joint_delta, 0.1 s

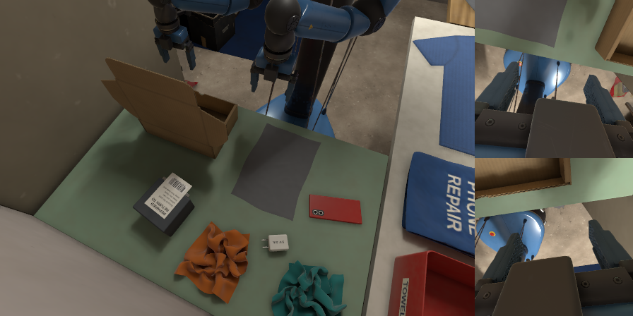R joints 33 6 108 0 -114 -33, 399 -424 138, 0 0 -100, 0 -100 0, 94. L joints -38 22 93 0 -115 38, 456 -73 178, 0 0 -100, 0 -100 0, 94. Torso joints 758. Base. Camera 955 33 702, -43 -19 -88, -37 93 -2

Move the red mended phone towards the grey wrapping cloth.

R502499502501500499500 L498499503499499501500 B525513480
